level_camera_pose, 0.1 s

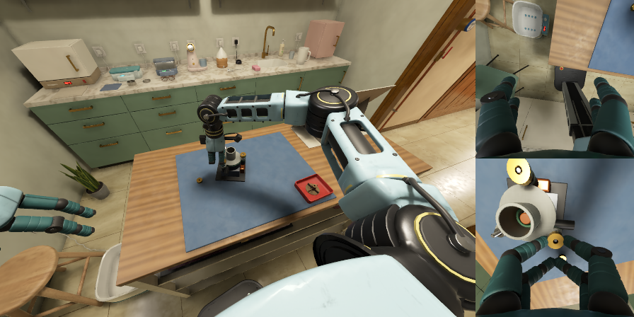R -77 461 424, 0 100 0, 3 0 -100, 17, tips 18 -15 131, 19 18 131, -19 6 127, -19 -6 127. L -329 283 82, 0 100 0, 88 0 47, 112, tips 19 66 131, 19 -66 131, -19 -66 131, -19 66 131. Base. Head -28 47. Camera 579, 0 73 69, 100 0 0
R481615356500600500503500400017t500500500i500500500m500500500r500500500 L418571270500600500588500547112t500500500i500500500m500500500r500500500 B500500500 E500500

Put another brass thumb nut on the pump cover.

R481615356500600500503500400002t500509496i500484494m500495497r500506497 L418571271 E501500
